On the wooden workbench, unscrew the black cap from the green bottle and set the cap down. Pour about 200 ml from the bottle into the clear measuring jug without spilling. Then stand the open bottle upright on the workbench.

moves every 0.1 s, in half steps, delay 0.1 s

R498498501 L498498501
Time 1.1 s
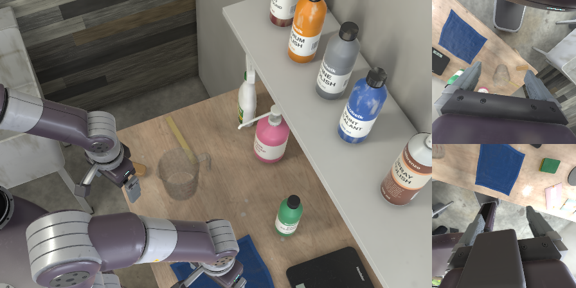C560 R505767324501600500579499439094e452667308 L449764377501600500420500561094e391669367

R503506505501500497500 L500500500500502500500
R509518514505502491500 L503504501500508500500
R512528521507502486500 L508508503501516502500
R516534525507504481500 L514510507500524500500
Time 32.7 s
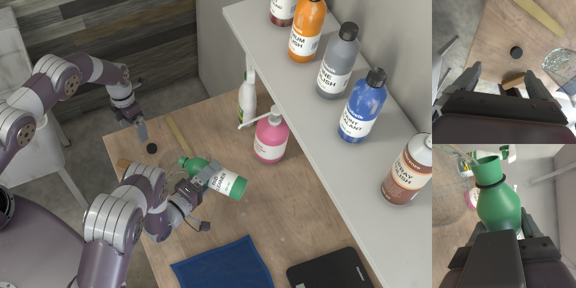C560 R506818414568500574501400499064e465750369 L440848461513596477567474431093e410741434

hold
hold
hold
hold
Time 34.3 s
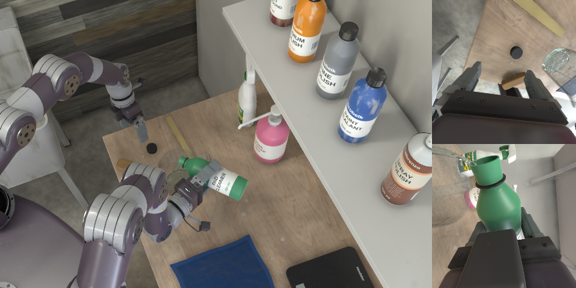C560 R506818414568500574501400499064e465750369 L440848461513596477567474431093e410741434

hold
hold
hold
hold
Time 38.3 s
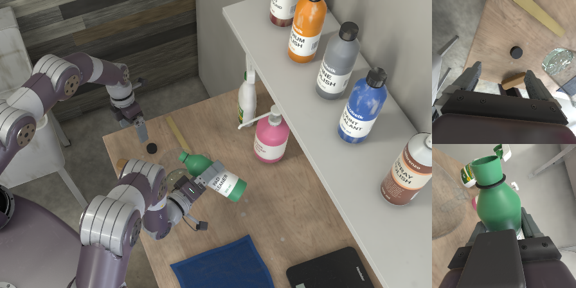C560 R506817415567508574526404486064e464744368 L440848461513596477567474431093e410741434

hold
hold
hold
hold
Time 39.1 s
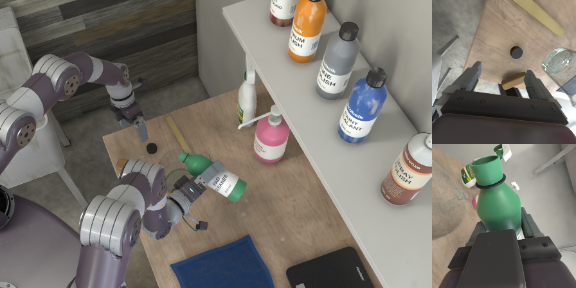C560 R506817415567508574526404487064e465744368 L440848461513596477567474431093e410741434

hold
hold
hold
hold
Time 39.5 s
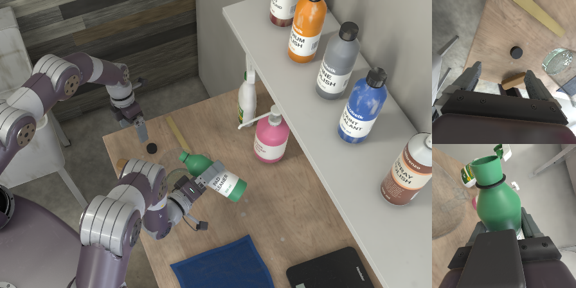C560 R506817415567508574526404487064e465744368 L440848461513596477567474431093e410741434

hold
hold
hold
hold
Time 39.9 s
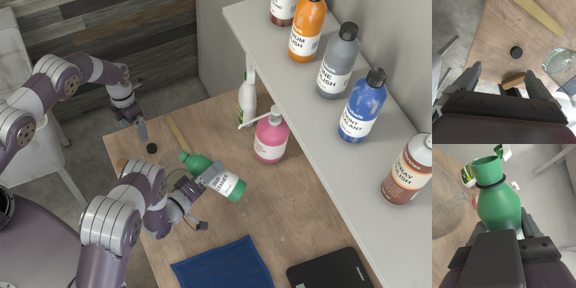C560 R506817415567508574526404487064e465744368 L440848461513596477567474431093e410741434

hold
hold
hold
hold
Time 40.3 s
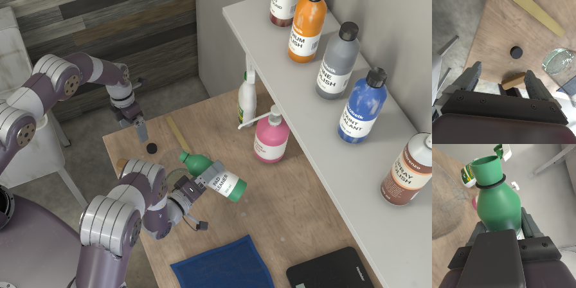C560 R506817415567508574526404487064e465744368 L440848461513596477567474431093e410741434

hold
hold
hold
hold
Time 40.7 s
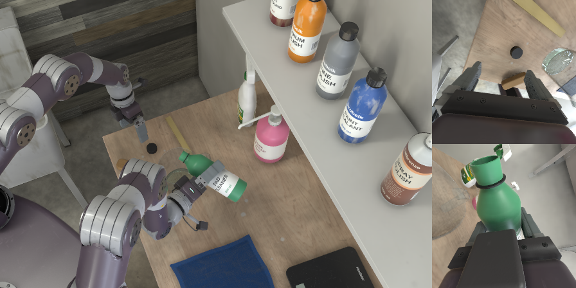C560 R506817415567508574526404487064e465744368 L440848461513596477567474431093e410741434

hold
hold
hold
hold
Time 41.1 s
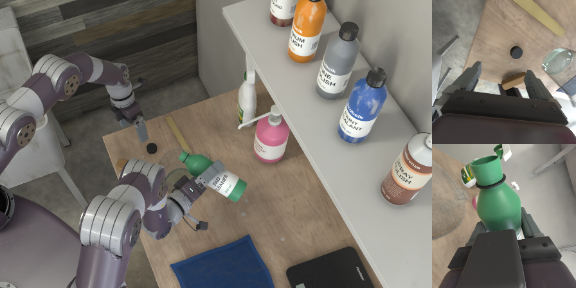C560 R506817415567508574526404487064e465744368 L440848461513596477567474431093e410741434

hold
hold
hold
hold
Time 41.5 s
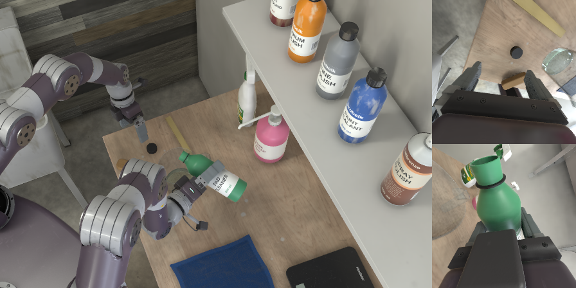C560 R506817415567508574526404487064e465744368 L440848461513596477567474431093e410741434

hold
hold
hold
hold
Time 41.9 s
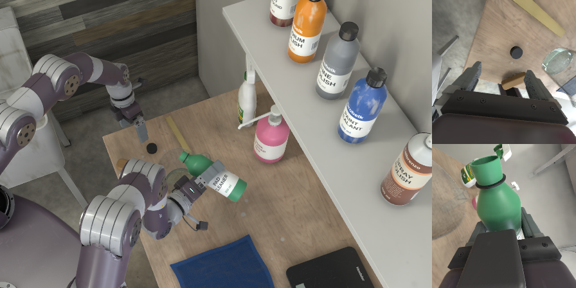C560 R506817415567508574526404487064e465744368 L440848461513596477567474431093e410741434

hold
hold
hold
hold
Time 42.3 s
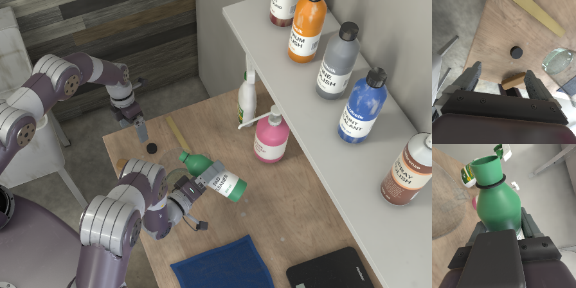C560 R506817415567508574526404487064e465744368 L440848461513596477567474431093e410741434

hold
hold
hold
hold
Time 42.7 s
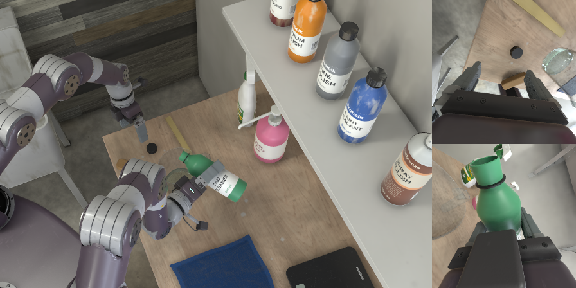C560 R506817415567508574526404487064e465744368 L440848461513596477567474431093e410741434

R497500495503498505500
R496502491506496513500
R497504488510496517500
R497506488509494520500
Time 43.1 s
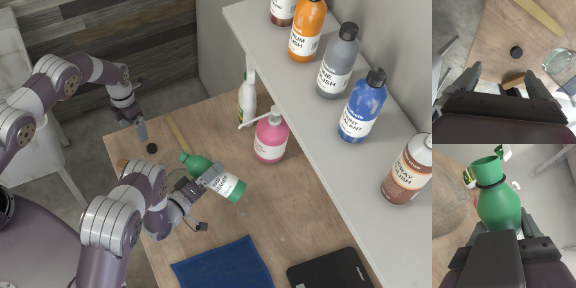C560 R505817414566509575531406485064e465744368 L440848461513596477567474431093e410741434

R495508485512492525500
R494510483514492529500
R494510483513492532500
R494510483514492533500
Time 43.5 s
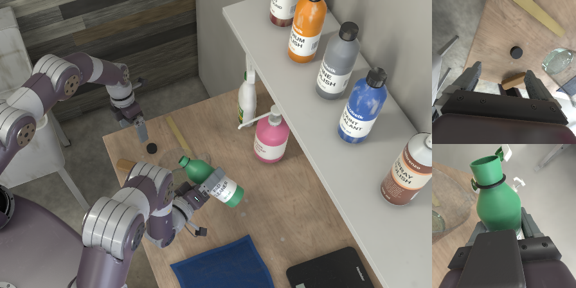C560 R504819412560513579546414479064e469743365 L440848461513596477567474431093e410741434

R493510481514492533500
R493510481513490532500
R491510482511490532500
R491510482509490533500
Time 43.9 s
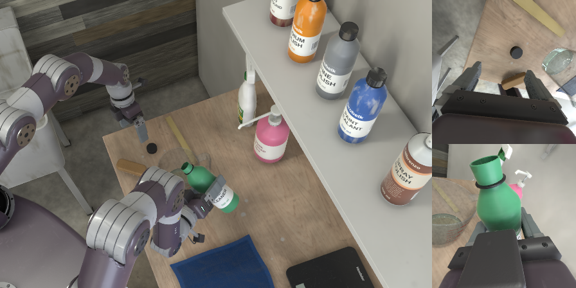C560 R503822408549519585570433474064e475743362 L440848461513596477567474431093e410741434

R493510481509490533500
R492512479511492532500
R492512479509490533500
R491512480507490534500
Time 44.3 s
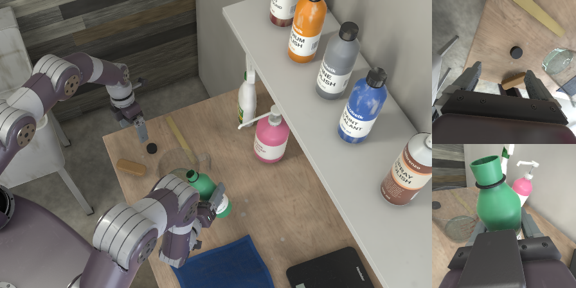C560 R501825404537523590586456475064e482744357 L440848461513596477567474431093e410741434

R490516478507490534500
R491518476507490534500
R492522477506490532500
R492530479506490531500
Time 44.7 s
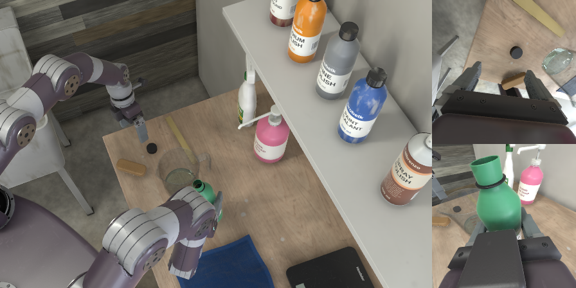C560 R499829401525525593596479480064e490746351 L440848461513596477567474431093e410741434

R495544485503492521500
R498554490501496511500
R497542495
R496526497
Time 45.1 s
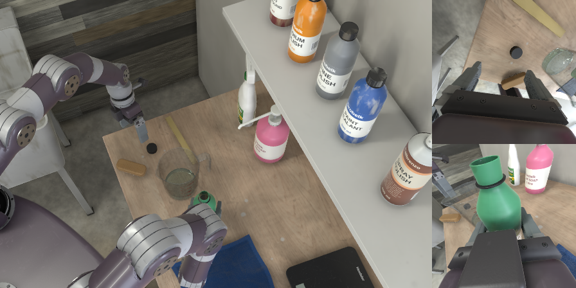C560 R498837397514525596599499486064e495756346 L440848461513596477567474431093e410741434

R499510498
hold
R498500496
hold
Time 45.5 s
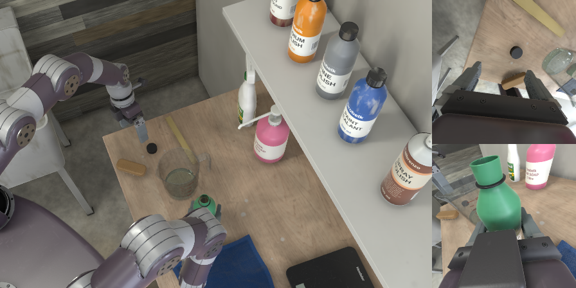C560 R498842397514526596599500486064e495759346 L440848461513596477567474431093e410741434

R499500498500500500530
hold
hold
hold
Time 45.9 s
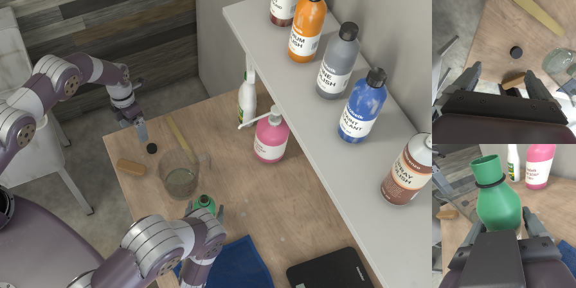C560 R498843397514526596599500486093e495760346 L440848461513596477567474431093e410741434

R498498496 L498496496
R497498488 L494486496
R496496478500502500500 L490474494
R496494460500506500500 L485460492
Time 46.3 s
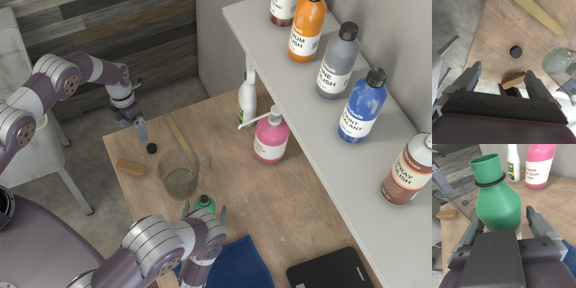C560 R498843397514526596599500486094e496760345 L440848461513596477567474431093e410740434

R495492443500508500500 L480450490
R493486435500508500500 L477446489
R492478431501510502500 L478446491
R493472435501510502500 L483456492
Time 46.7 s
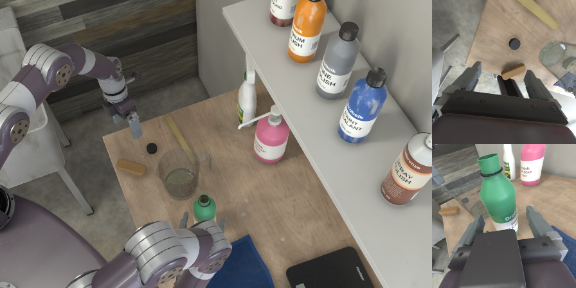C560 R497841387518526595598500481094e498759338 L436839460514596477567474431093e407729433

R496466444502510499500 L488468493
R497472461 L494484496
R496480478500504500500 L497494499
R498490490
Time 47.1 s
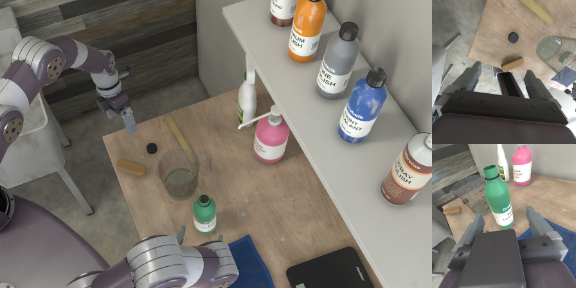C560 R495835373525526593597500474094e502756327 L433831458513596477567474431093e405722431

hold
hold
hold
hold
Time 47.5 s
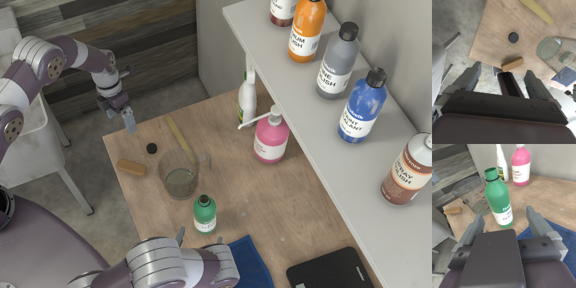C560 R495834372526526593596500473094e502755326 L433831459513596477567474431093e405722431

R499498498
hold
hold
hold
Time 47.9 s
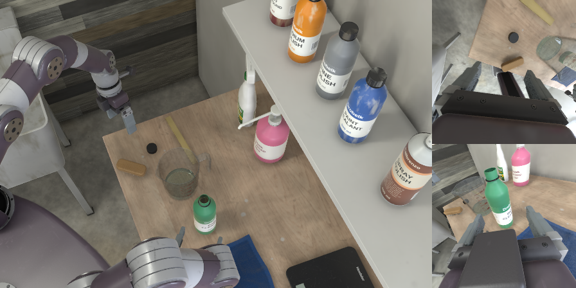C560 R495834372526526593596500473094e502755325 L433830459513596477567474431093e405722431

hold
hold
hold
hold
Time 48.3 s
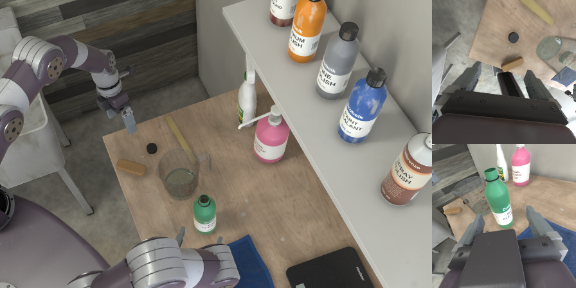C560 R495834372526526593596500473094e502755325 L433830459513596477567474431093e405722431

hold
hold
hold
hold
